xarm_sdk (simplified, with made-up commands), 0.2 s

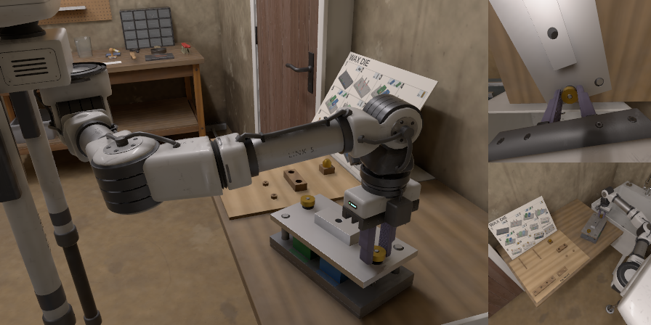R 662 -438 98, 0 0 -100, 99 12 0, 28. Base. Camera 304 -868 519, 28 86 -43, 94 -33 -5
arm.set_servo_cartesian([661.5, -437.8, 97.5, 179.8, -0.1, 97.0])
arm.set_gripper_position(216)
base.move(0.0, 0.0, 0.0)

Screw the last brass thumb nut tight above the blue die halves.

arm.set_servo_cartesian([660.8, -438.5, 97.5, 179.8, -0.1, 65.5])
arm.set_gripper_position(1)
base.move(0.1, 0.0, 0.0)
